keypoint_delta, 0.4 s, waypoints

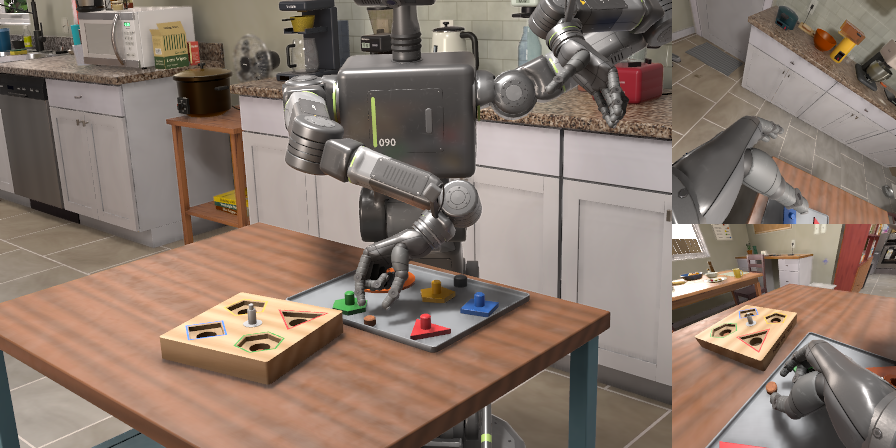R 34 553 1394, -29 77 -57, -91 -4 42, 16, tips 15 25 125, 15 68 126, 6 44 74, -9 40 66, -21 39 60. L 407 255 1505, -42 53 -73, -90 -36 25, 96, tips 15 12 123, 21 -106 124, 4 -106 125, -13 -107 122, -28 -104 102. Base. Camera 595, -2 29 96, 100 6 0

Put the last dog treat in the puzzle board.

R493522486496499501504499497t500500500i500500500m500500500r500500499l500500500 L500500500499500499499500500 B500500500
